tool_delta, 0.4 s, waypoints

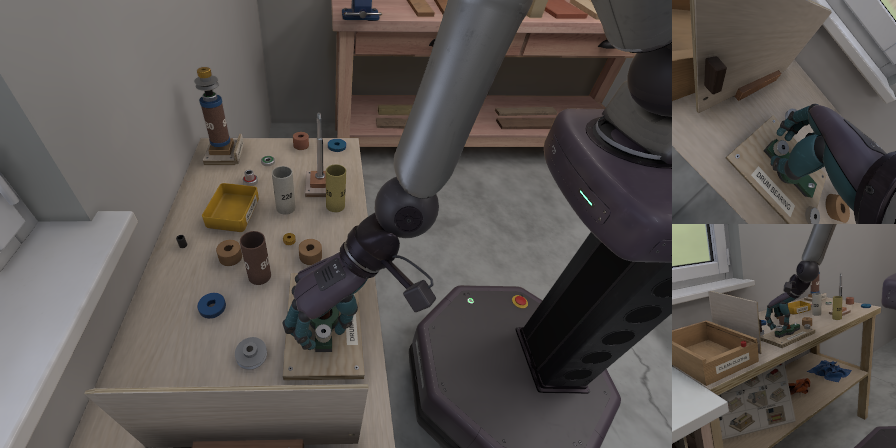R -10 515 288, 1 100 -1, -95 1 -33, 33, tips 15 22 124, 24 70 125, 6 71 125, -10 41 60, -22 40 54. Base. Camera 572, 1 70 71, 100 -2 0

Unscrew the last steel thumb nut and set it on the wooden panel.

R497501498498499577499t500501500i499500500m501500500r500500504l500499504 B500500500
